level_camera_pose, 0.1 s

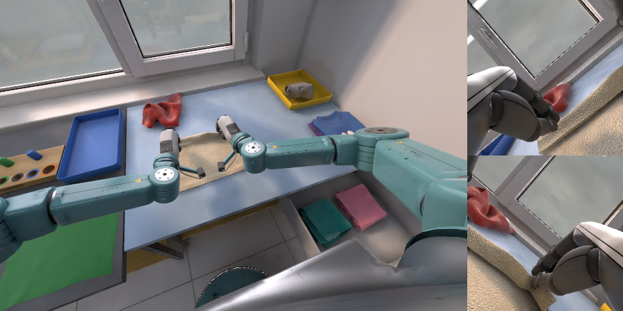R -48 454 435, -30 78 56, -31 -63 71, 0, tips 16 40 125, 21 53 126, 4 52 125. L -198 453 380, -14 77 62, 22 63 -74, 0, tips 14 -43 124, 22 -49 125, 4 -48 125. Base. Head -20 54. Camera 1204, 0 81 58, 100 0 0
R488613359470578556469437571000t500500500i500500500m500500500 L450613345486577562522563426000t500500500i500500500m500500500 B500500500 E500500

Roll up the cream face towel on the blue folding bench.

R489614358468573560471432567000t501516494i499489496m500495498 L451614344485573566521568430000t503489496i498508497m499503499
